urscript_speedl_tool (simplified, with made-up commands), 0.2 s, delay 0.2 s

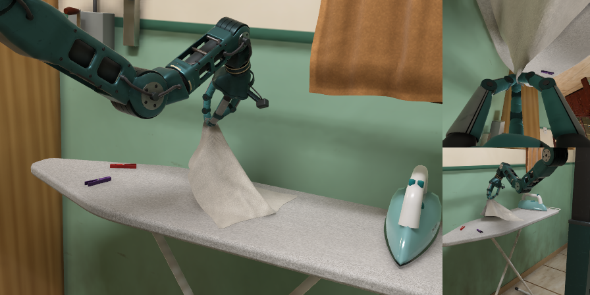R -8 263 1247, -40 86 32, -81 -17 -56, 0, tips 0 -6 153, 10 6 152, -5 3 154. Camera 1321, 2 26 97, 100 -6 0

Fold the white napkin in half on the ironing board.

speedl(in_tool([0.015, 0.005, 0.016, 0.00, 0.00, 0.00]), a=5)
rq_move(184)
set_thumb([0.000, 0.000, 0.000])
set_index([0.000, 0.000, 0.000])
set_middle([0.000, 0.000, 0.000])
